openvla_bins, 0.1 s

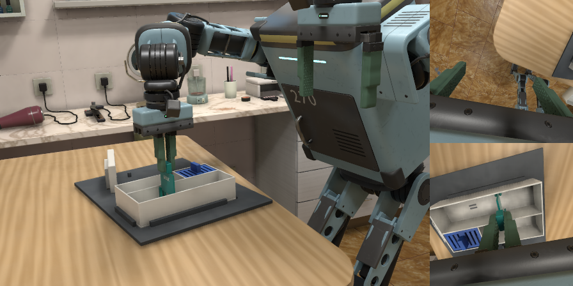R -99 44 945, 3 96 27, -84 18 -52, 10. L 170 -71 657, 4 96 27, -51 -21 83, 110. Base. Camera 1252, -4 -96 -27

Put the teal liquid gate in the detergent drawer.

128 134 130 128 128 128 1 128 128 128 128 128 128 255 128 128 128
